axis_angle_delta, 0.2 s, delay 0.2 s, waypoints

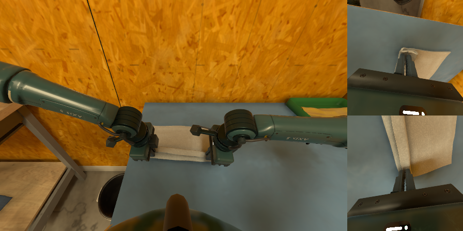R 389 -118 826, 25 12 -96, 97 -5 24, 6. L 402 88 821, 24 -15 -96, 97 -5 25, 6. Base. Camera 114 2 1246, 76 2 -65, 2 -100 0

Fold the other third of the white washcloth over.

right position: -0.4 0.0 -0.3; rotation: 0.87 -0.07 -0.49 0.3; gripper: 0.8
left position: 0.0 0.1 -0.1; rotation: 0.30 0.94 0.18 0.3; gripper: 0.8
base: 0.0 0.0 0.0
